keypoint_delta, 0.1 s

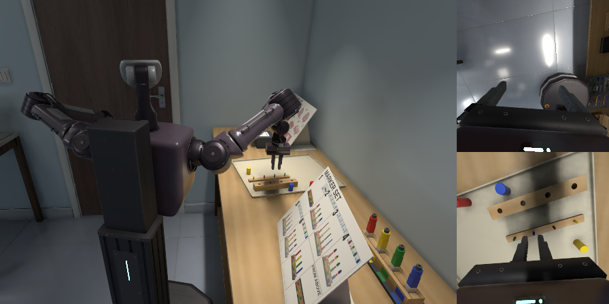R 250 632 1232, 0 100 -1, -100 0 -3, 20. L -574 703 1276, 0 100 0, 99 0 -17, 110. Base. Camera 706, 1 41 91, 100 -2 0

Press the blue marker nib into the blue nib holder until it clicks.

R500505500499499500499499501 L500500500500501500500500500 B500500500
